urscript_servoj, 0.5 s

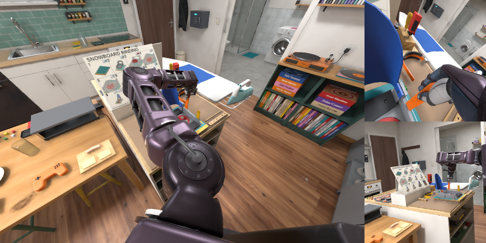R joints 97 44 103 87 -63 -48 -44, 167 -710 162, 16 -1 -99, -15 -99 -1, 0, tips 13 33 105, 20 46 105, 5 43 106, -8 36 48, -19 35 44. Torso joints 745. Base. Head -78 46. Camera 67 -83 607, 14 -68 -72, -98 -20 0
servoj([1.6969, 0.7603, 1.8022, 1.5134, -1.1028, -0.8353, -0.7699])
rq_move(255)
set_thumb([0.013, 0.033, 0.105])
set_index([0.020, 0.046, 0.105])
set_middle([0.005, 0.043, 0.106])
set_ring([-0.008, 0.036, 0.048])
set_little([-0.019, 0.035, 0.044])
set_torso([0.745])
set_base([0.000, 0.000, 0.0000])
set_head([-1.3648, 0.8039])

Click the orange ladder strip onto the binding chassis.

servoj([1.6679, 0.7754, 1.8424, 1.4899, -1.0844, -0.8156, -0.7770])
rq_move(254)
set_thumb([0.010, 0.042, 0.101])
set_index([0.019, 0.040, 0.103])
set_middle([0.005, 0.039, 0.104])
set_ring([-0.008, 0.035, 0.048])
set_little([-0.018, 0.035, 0.044])
set_base([0.000, 0.000, -0.0001])
